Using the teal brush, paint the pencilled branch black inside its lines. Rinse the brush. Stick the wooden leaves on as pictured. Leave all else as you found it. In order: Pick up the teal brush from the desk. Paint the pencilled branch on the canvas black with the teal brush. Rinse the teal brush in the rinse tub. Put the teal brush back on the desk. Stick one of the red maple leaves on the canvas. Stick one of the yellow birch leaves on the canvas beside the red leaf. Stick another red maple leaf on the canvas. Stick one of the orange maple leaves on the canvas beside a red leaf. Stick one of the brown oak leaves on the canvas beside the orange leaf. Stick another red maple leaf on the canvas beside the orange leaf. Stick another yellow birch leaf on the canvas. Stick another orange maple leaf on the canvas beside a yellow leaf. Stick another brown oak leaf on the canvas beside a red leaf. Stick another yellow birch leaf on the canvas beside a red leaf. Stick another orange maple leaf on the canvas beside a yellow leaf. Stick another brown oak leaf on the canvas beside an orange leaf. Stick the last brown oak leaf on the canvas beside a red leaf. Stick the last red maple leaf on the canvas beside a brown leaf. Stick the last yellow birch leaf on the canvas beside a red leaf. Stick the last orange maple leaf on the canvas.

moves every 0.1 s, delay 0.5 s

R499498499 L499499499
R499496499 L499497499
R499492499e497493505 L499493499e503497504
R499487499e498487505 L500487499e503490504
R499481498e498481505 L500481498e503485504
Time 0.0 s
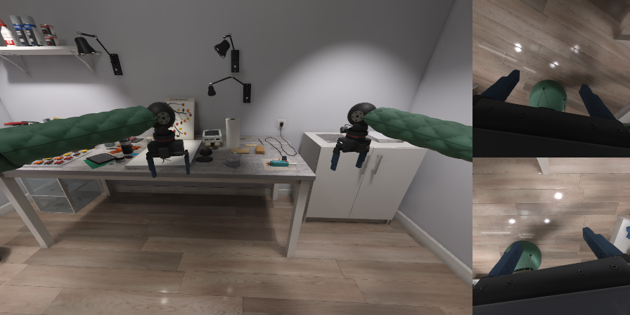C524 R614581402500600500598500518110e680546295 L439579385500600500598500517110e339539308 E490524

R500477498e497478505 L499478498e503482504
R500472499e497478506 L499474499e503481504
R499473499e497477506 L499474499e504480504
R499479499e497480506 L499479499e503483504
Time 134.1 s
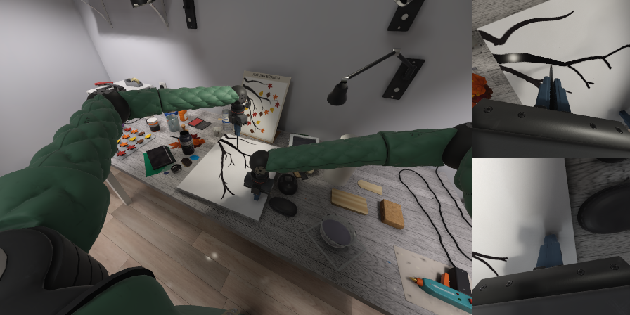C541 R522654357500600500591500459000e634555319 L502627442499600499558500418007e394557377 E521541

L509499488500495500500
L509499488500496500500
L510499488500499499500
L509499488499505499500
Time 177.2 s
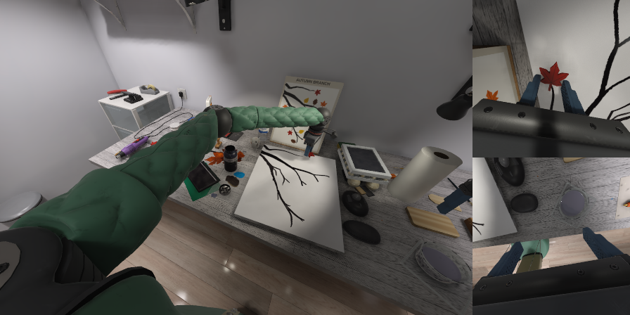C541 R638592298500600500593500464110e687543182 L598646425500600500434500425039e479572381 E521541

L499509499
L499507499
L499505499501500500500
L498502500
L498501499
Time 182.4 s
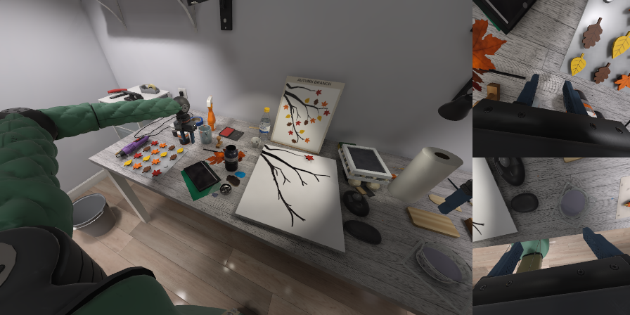C541 R639591298500600500593500464110e689543182 L428641444500600500405500532045e348561349 E521541

hold
hold
hold
hold
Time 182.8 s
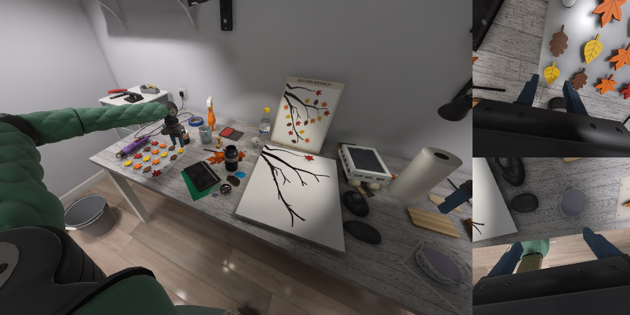C541 R639591299500600500593500464110e689543183 L416644442500600500408500540045e342561343 E521541

L501498498
hold
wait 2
L500506499
L500513499500499500500
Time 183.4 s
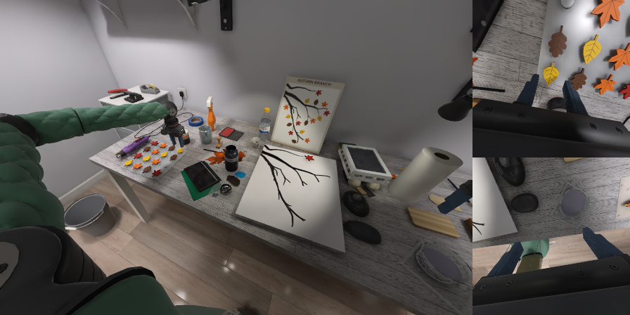C541 R639591299500600500593500464110e689543182 L416644442500600500409500540045e342561342 E521541

L500516499
L500515500500499500500
L500513499
L500509499
L500504499
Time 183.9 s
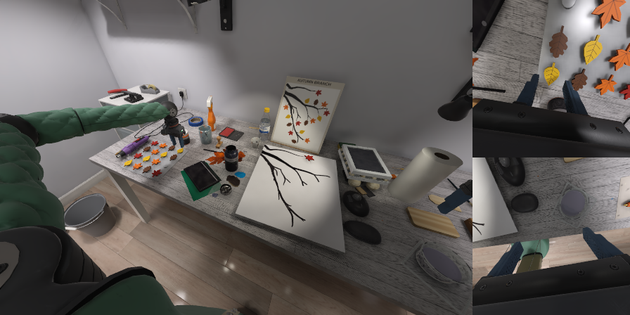C541 R639591299500600500593500464110e689543183 L416645442500600500409500540045e342561343 E521541

hold
hold
L501498499501500500460
L501498499501500500460
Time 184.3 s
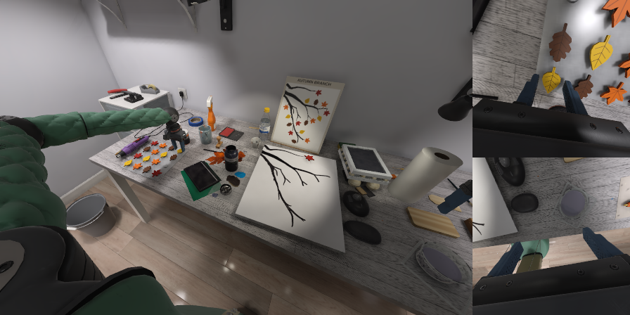C541 R639591299500600500593500464110e689543182 L416653442500600499408501539045e343563343 E521541

L500499499500500500460
L500499499500500500460
L500499499500500501490
L500499499500500500490
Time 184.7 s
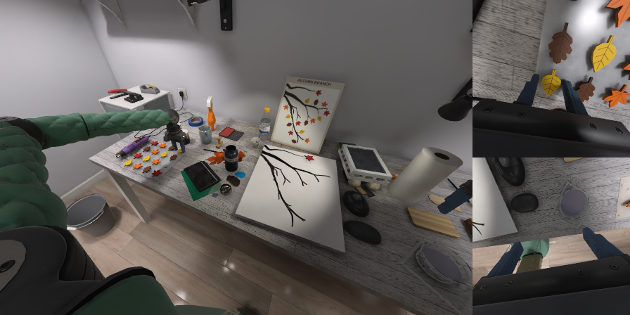C541 R639591299500600500593500464110e689543182 L416654442500600500408500539045e344564344 E521541

L500499499500500500490
hold
hold
hold
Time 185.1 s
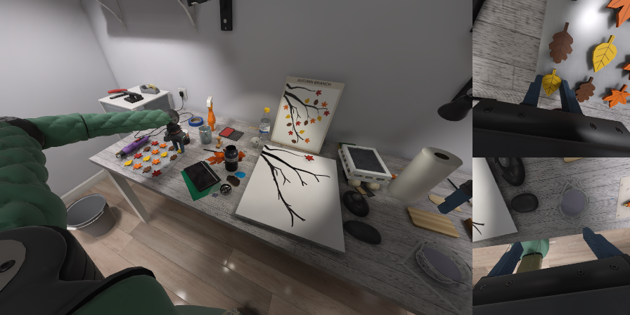C541 R639591299500600500593500464110e689543183 L416654442500600500408500539033e343564344 E521541

hold
L501487499500502500500
L505474500500504500500
L521469502500505500500e510492511
